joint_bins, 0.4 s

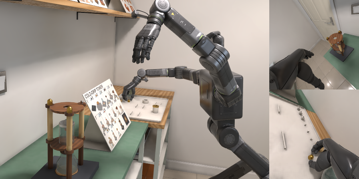R joints 83 77 -81 73 113 -51 -41, 533 -514 28, 3 1 -100, 89 46 4, 30, tips 15 25 124, 24 69 125, 6 69 125, -10 40 66, -21 39 60. L joints 150 40 -110 51 74 -108 55, 520 480 467, 0 0 -100, -47 -88 0, 96, tips 15 12 123, 21 -106 124, 4 -106 125, -13 -107 122, -28 -104 102. Torso joints 204. Base. Camera 596 1558 597, -5 -97 -23, -100 4 6

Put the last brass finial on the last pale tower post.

125 127 128 127 129 131 126 49 128 133 128 128 123 127 128 122 128 128 128 128 128 128 128 128 128 128 128 128 128 128 255 128 128 128 128 128 128 128 128 128 128 128 128 128 128 128 128 128 128 128
